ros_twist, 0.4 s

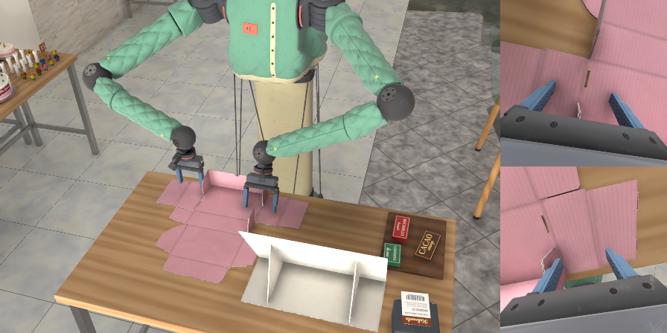R 583 -175 46, 0 0 -100, -1 -100 0, 79. L 627 117 18, 43 0 -90, -1 -100 0, 100. Base. Camera 2028 635 1346, -74 -29 -61, -32 95 -6

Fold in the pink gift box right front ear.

right_twist: {linear: {x: -0.058, y: 0.119, z: -0.010}, angular: {x: 0.00, y: 0.00, z: 0.00}}
right_gripper: {position: 0.080}
left_twist: {linear: {x: 0.000, y: 0.001, z: 0.000}, angular: {x: 0.00, y: 0.00, z: 0.00}}
left_gripper: {position: 0.100}
cmd_vel: {linear: {x: 0.000, y: 0.000}, angular: {z: 0.000}}
